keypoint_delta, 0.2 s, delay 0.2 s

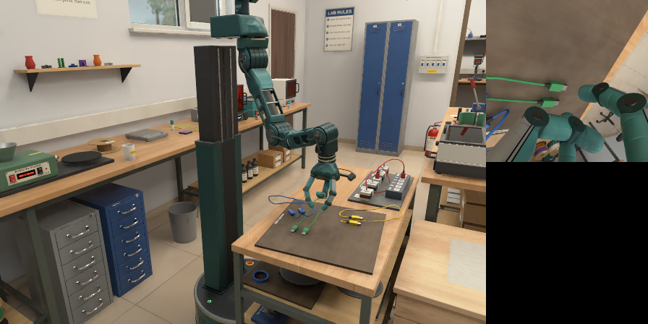R 247 493 1055, -24 86 -45, -49 -51 -71, 33, tips 0 27 112, 20 12 153, -21 12 152. Base. Camera 593, -1 30 95, 100 2 0

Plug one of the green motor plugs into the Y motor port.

R471531497481493493489493500t500500499i500500500m500501500 B500500500
